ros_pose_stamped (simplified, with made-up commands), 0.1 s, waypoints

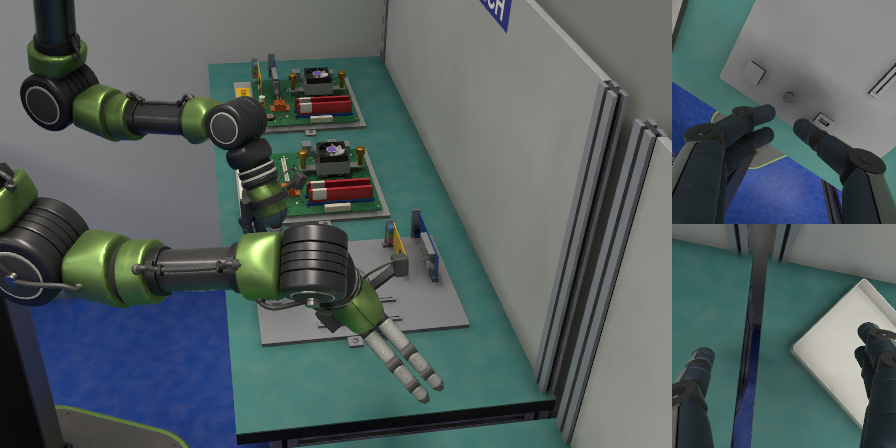R 697 -105 166, 60 13 -79, 52 -82 26, 126, tips 0 -75 146, 12 74 147, -12 74 147. L 407 171 72, -5 14 -99, 80 -58 -12, 16, tips 0 17 145, 12 -16 147, -12 -16 146. Base. Camera 806 -868 920, -21 79 -58, 96 27 2
right_pose: {position: {x: 0.6970, y: -0.1054, z: 0.1658}, orientation: {x: 0.897, y: 0.302, z: 0.320, w: 0.035}}
right_gripper: {position: 0.1261}
right_thumb: {thumb_x: 0.0000, thumb_y: -0.0749, thumb_z: 0.1456}
right_index: {index_x: 0.0115, index_y: 0.0736, index_z: 0.1467}
right_middle: {middle_x: -0.0115, middle_y: 0.0736, middle_z: 0.1467}
left_pose: {position: {x: 0.4066, y: 0.1706, z: 0.0716}, orientation: {x: -0.890, y: -0.450, z: -0.009, w: 0.072}}
left_gripper: {position: 0.0164}
left_thumb: {thumb_x: 0.0000, thumb_y: 0.0173, thumb_z: 0.1452}
left_index: {index_x: 0.0115, index_y: -0.0162, index_z: 0.1466}
left_middle: {middle_x: -0.0115, middle_y: -0.0161, middle_z: 0.1462}
base: {forward: 0.0000, left: 0.0000, turn_left: 0.000}

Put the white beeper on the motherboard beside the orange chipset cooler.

right_pose: {position: {x: 0.6966, y: -0.1057, z: 0.1665}, orientation: {x: 0.897, y: 0.302, z: 0.321, w: 0.036}}
left_pose: {position: {x: 0.4133, y: 0.1319, z: 0.0477}, orientation: {x: -0.869, y: -0.490, z: 0.003, w: 0.066}}
left_gripper: {position: 0.0161}
left_thumb: {thumb_x: 0.0000, thumb_y: 0.0178, thumb_z: 0.1451}
left_index: {index_x: 0.0115, index_y: -0.0166, index_z: 0.1462}
left_middle: {middle_x: -0.0115, middle_y: -0.0165, middle_z: 0.1463}
base: {forward: -0.0002, left: -0.0002, turn_left: 0.001}
